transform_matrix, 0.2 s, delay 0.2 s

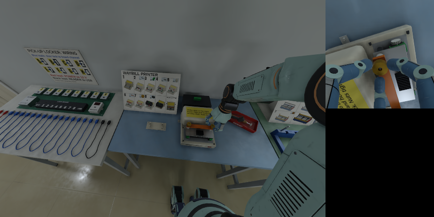R 399 -49 136, 0 0 -100, -67 75 0, 27, tips 0 -22 146, 19 11 147, -19 11 147. Base. Camera 50 217 692, 63 6 -78, 9 -100 0
matrix: -0.746 -0.665 0.000 0.399 -0.665 0.746 -0.001 -0.049 0.001 0.000 -1.000 0.136; gripper: 0.027; thumb: 0.000 -0.022 0.146; index: 0.019 0.011 0.147; middle: -0.019 0.011 0.147
base: 0.000 0.000 0.000

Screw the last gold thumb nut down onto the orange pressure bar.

matrix: -0.340 -0.940 -0.002 0.399 -0.940 0.340 -0.001 -0.049 0.001 0.001 -1.000 0.129; thumb: 0.000 -0.021 0.147
